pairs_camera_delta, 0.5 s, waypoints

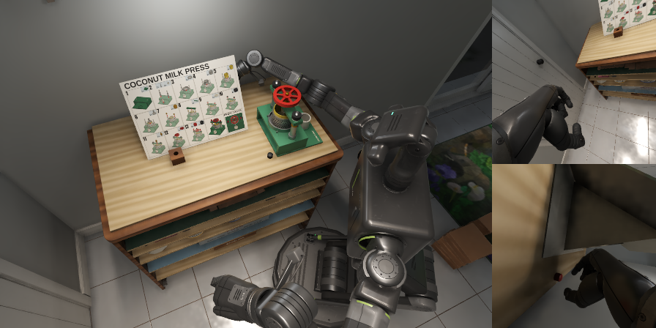R -136 -335 1326, -70 6 71, -44 74 -50, 17, tips 15 24 124, 15 69 125, 6 43 74, -10 41 66, -21 39 59. L -21 299 671, -1 56 83, 91 34 -22, 21, tips 17 -22 107, 17 -72 108, 6 -43 74, -10 -40 66, -22 -39 60. Base. Camera 977, 1 -55 -83

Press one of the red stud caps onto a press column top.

R: position x=-2 y=+1 z=+2 rotation rx=+0.1 ry=-0.3 rz=+0.6 grip=-1 thumb thumb_x=+0 thumb_y=-1 thumb_z=+0 index index_x=+0 index_y=+0 index_z=+0 middle middle_x=+0 middle_y=+0 middle_z=+0 ring ring_x=+0 ring_y=+0 ring_z=+0 little little_x=+0 little_y=+0 little_z=+0 | L: position x=+1 y=+0 z=+0 grip=+1 index index_x=+0 index_y=+0 index_z=+0 middle middle_x=+0 middle_y=+0 middle_z=+0 ring ring_x=+0 ring_y=+0 ring_z=+0 little little_x=+0 little_y=+0 little_z=+0 | base forward=+0 left=+0 turn_left=+0.0
